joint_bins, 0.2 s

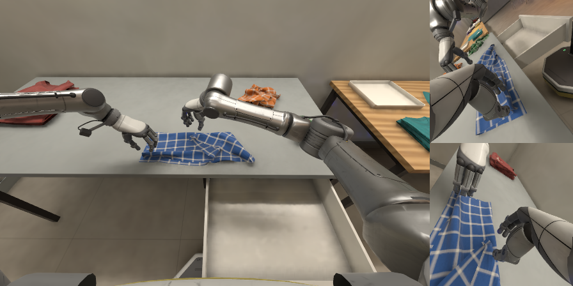R joints 64 26 -60 98 56 -63 20, 653 91 888, 1 2 -100, 52 86 3, 40, tips 14 23 134, 25 78 135, 7 79 136, -12 80 132. L joints 73 79 -85 112 124 -45 -59, 547 285 865, 0 -1 -100, -2 100 -1, 37, tips 14 -24 134, 25 -77 135, 7 -77 135, -11 -77 132. Torso joints 671. Base. Head 0 49. Camera 134 1 1367, 66 0 -75, 0 -100 0

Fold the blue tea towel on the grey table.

127 129 128 130 128 128 128 98 128 128 128 128 128 128 128 128 128 128 128 128 128 128 128 128 128 128 128 89 128 128 128 128 128 128 128 128 128 128 128 128 128 128 128 128 128 128
